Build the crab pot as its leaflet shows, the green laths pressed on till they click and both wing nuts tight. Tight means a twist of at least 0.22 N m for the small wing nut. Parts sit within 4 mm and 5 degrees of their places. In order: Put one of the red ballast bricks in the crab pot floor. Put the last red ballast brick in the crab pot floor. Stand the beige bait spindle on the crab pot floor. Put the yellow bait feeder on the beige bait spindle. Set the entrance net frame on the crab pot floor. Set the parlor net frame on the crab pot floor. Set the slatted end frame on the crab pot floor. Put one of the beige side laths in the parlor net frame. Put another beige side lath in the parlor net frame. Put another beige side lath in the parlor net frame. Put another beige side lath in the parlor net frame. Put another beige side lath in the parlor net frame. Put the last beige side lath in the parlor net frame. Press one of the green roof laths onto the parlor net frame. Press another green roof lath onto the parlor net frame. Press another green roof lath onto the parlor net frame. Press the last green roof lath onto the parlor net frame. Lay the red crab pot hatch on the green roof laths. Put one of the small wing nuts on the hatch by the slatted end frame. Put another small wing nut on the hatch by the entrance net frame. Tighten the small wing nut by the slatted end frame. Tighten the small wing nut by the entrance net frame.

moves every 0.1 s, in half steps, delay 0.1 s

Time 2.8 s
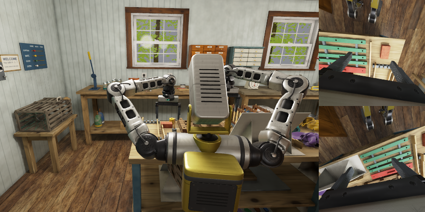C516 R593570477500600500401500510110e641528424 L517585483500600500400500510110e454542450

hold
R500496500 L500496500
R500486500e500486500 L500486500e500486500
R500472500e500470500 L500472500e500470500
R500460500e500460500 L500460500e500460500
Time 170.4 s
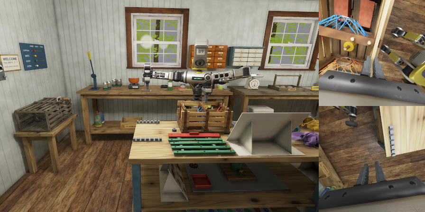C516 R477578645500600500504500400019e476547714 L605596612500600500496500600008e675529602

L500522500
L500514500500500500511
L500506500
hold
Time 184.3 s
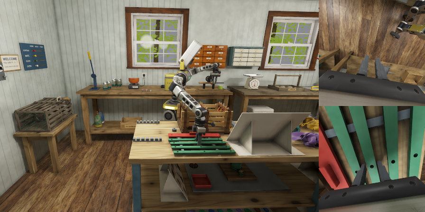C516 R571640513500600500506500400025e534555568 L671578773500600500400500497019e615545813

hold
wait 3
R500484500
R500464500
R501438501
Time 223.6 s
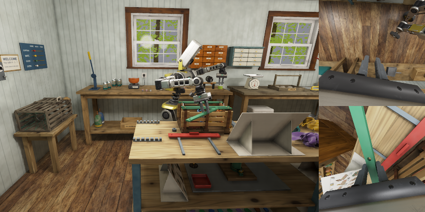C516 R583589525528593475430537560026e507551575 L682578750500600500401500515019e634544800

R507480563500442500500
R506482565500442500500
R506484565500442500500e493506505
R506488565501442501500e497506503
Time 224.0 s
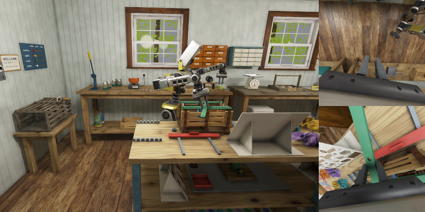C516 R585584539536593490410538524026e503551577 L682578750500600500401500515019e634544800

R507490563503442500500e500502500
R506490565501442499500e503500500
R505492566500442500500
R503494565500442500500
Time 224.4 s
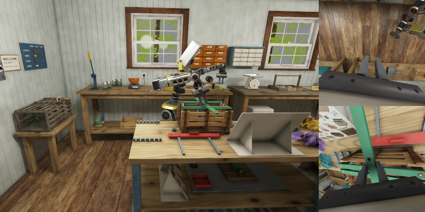C516 R586582553537593507409538483026e503552577 L682578750500600500401500515019e635545800

R503496565500442500500
R503496565500442500500
R503498562501442501500
R502500564501442501500
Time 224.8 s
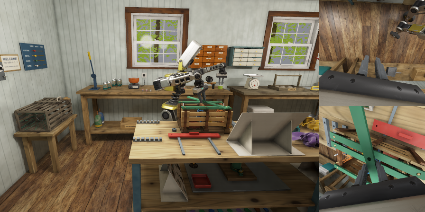C516 R587581568530593522425537445026e505551576 L682578750500600500401500515019e635545800

R502502564500442500500
R500504562500442500500e522488493
R500508562500442500500e526486492
R502510561500444500500e528486490 Le497496500
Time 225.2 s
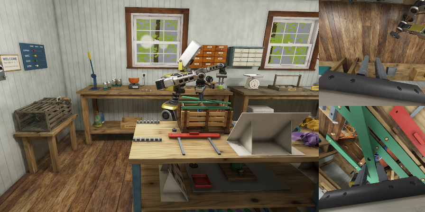C516 R588581582517593533457537418026e509550574 L682578750500600500401500515019e635545800

R500512557501446501500e531490493
R500516551500450500500e529492491
R499522540500462500500e522496493
R500524527500476500500
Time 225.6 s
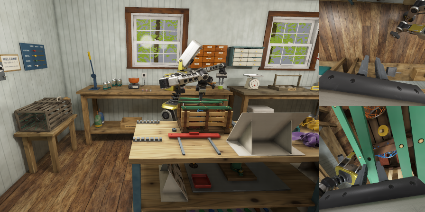C516 R588585596501593537497537407026e517547571 L682578750500600500401500515019e634545800

R501524511501488499500
R500522503
R500514500
hold
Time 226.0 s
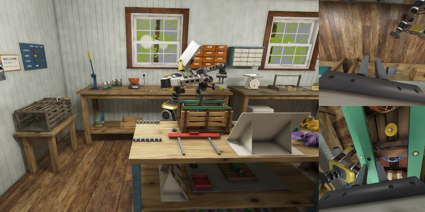C516 R588590598498593537505537407026e518548571 L682578750500600500401500515019e634545800

hold
hold
R499500499
R499502499500502500500
R499504499
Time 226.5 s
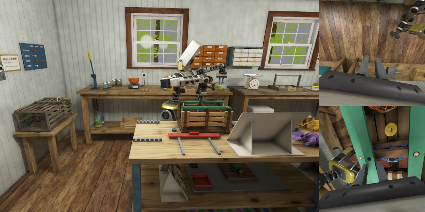C516 R588590598498593537505537407026e517548571 L682578750500600500401500515019e634545800

R499506499
R500508500
R500510500
R500510500
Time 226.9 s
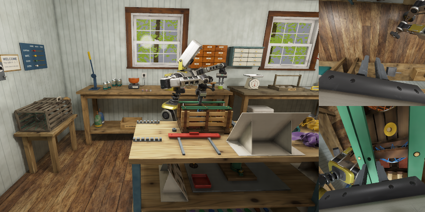C516 R588592598498593537504537407026e517548571 L682578750500600500401500515019e634545800

R500508500
R499506501500500500510
R499504501500500500506
hold
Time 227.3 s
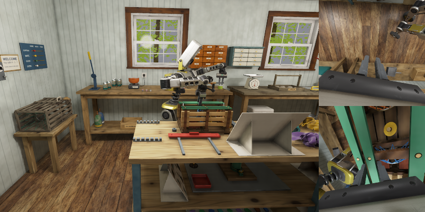C516 R587593598498593537504537407036e517548571 L682578750500600500401500515019e634545800

hold
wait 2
R501484493
R502472489
R507476493492500500500
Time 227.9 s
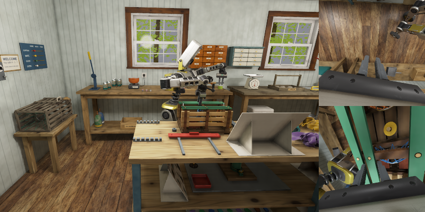C516 R587592597498593537504537407032e517548571 L682578750500600500401500515019e634545800

R510488498483500501500
R513496504477500498500
R516500503470500497500
R517502505467500497500
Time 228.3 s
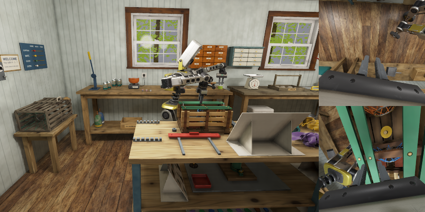C516 R589589597499596527504527404032e520547570 L682578750500600500401500515019e634545800

R516502506469500499500
R514500505474500498500
R510500504483500498500e520484499
R506500503490500499500
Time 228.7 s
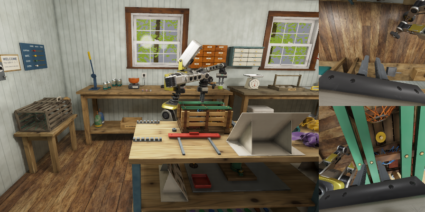C516 R593589598500600504504504400032e527544569 L682578750500600500401500515019e634545800

hold
hold
R500500500500500500481
hold
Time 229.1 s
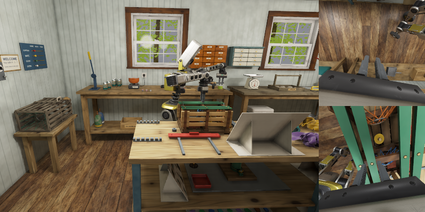C516 R594589598500600500504500400032e528542569 L682578750500600500401500515019e634545800

hold
hold
R500502500
R500510500
R499516499
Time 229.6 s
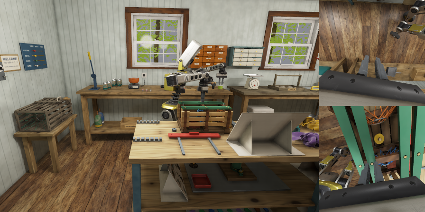C516 R594589598500600500504500400013e528543569 L682578750500600500401500515019e634545800

R499520499
R500520500
R500518500
R500526500501500501500
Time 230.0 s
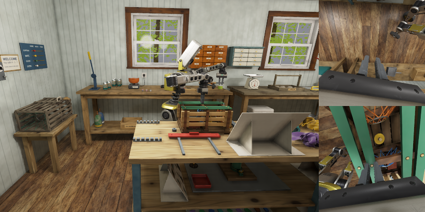C516 R594592598500600499504499400013e528543569 L682578751500600500401500515019e634544800

hold
R500526500
hold
hold
R500508500
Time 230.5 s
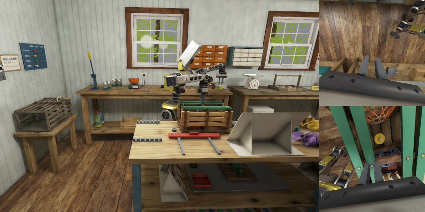C516 R594592598500600500504500400013e528544569 L682578751500600500401500515019e634545800

R498488496
R489466471506500500500
R477452442508500500500
R466462415514500499500
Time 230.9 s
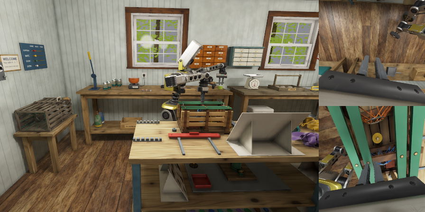C516 R592587593500600503504503400013e526544569 L682578751500600500401500515019e634545800

R459480396517500502523
R456496388517502502500
R456508388518502500500
R458520389518500500500
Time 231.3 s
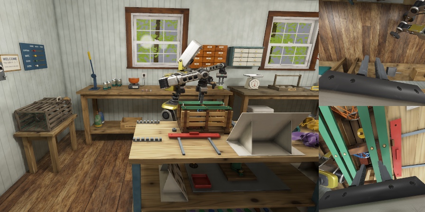C516 R583584571500599516503516401036e515547572 L682578750500600500401500515019e634545800

R459532390517500502500
R461550397514500502500
R466568407513500501500
R472592424510500501500
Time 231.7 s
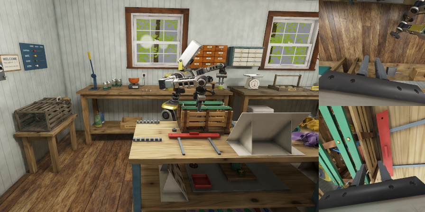C516 R573594545500595531503531405036e515549571 L682578750500600500401500515019e634545800

R482608443507500501500e532506491 Le499500499
R491608468
R498594487
R499572499
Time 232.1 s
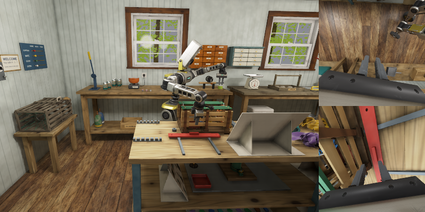C516 R570614537499594535503535406036e520551570 L682578750500600500401500515019e634545800

R500546500
R503522500
R503506500500500500500
R500500500
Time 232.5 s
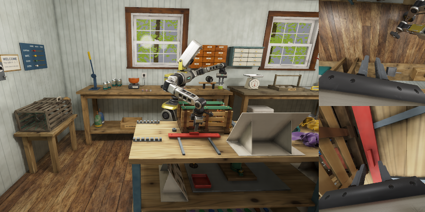C516 R570623537499594534503534406036e522553570 L682578750500600500401500515019e634544800

hold
R501504501500500500494
R502518507
R502536513
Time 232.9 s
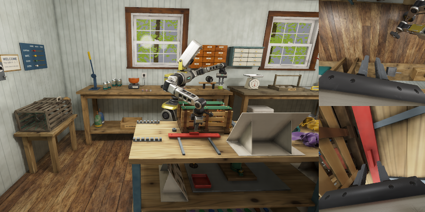C516 R570624538499594534503534406030e523553570 L682578750500600500401500515019e634544800

R499548516500502500500
R500550518
R499542516500500500500
R501532511
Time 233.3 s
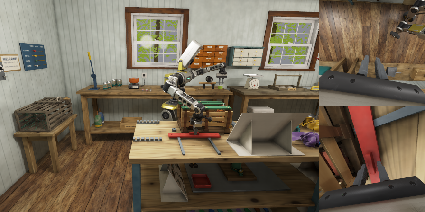C516 R570634541499594534502534406030e523555570 L682578750500600500401500515019e634544800

R500518506
R500508503
R500508503501500501470
hold
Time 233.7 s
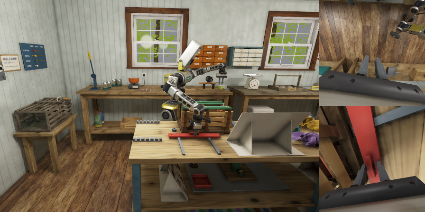C516 R570636542499594534502534406019e523556570 L682578751500600500401500515019e634544800

hold
hold
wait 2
R499490501
R499468501
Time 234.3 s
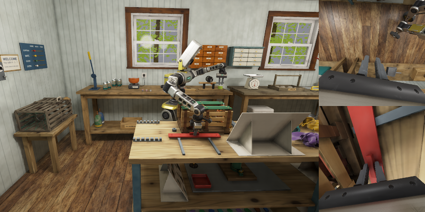C516 R570636542499594534502534406019e523556570 L682578751500600500401500515019e634545800

R500438503
R500408500
R500384500
R500374500
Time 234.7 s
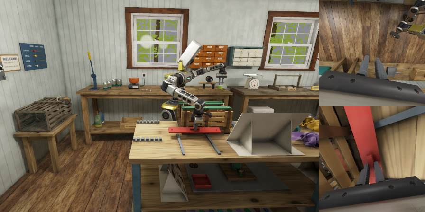C516 R570623542499594534502534406015e519553570 L682578750500600500401500515019e634545800

R501370501
R502372507500500500500
R516388530494500500500
R533406556487498499500
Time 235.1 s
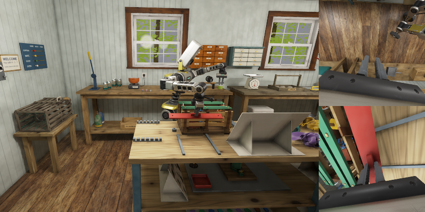C516 R570592544499594533502533406015e516549571 L682578750500600500401500515019e634544800

R545432578482498500500e496484504
R551454592480500498500
R554472598480498498500
R556484599479498500500
